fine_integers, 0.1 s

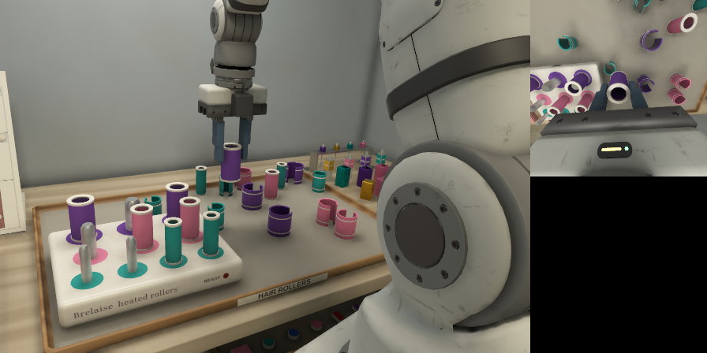R 535 -146 157, 1 -1 -100, -19 -98 1, 37. Camera -19 276 376, 69 -63 -35, -66 -75 7
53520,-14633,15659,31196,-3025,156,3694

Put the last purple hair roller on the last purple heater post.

54224,-9705,17236,31254,-3029,142,3095
